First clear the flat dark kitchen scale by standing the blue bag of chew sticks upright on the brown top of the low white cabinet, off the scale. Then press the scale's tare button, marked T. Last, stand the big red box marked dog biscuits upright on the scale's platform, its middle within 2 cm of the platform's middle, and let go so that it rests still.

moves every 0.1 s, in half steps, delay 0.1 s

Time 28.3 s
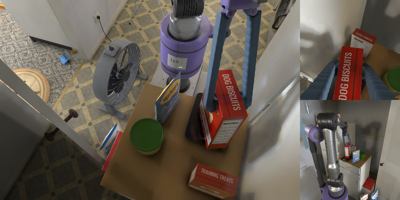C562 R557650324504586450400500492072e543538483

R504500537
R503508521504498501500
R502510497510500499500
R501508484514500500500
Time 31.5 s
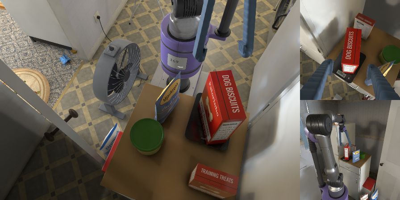C562 R555634358503591459400499490112e541540509

hold
hold
hold
hold
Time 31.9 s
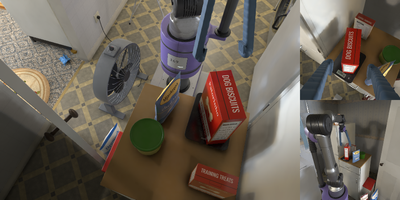C562 R555634358503591459400499490112e541540509

hold
hold
hold
hold
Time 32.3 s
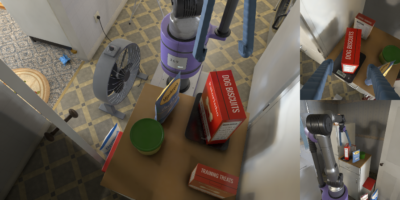C562 R555634358503591459400499490112e541540509

done
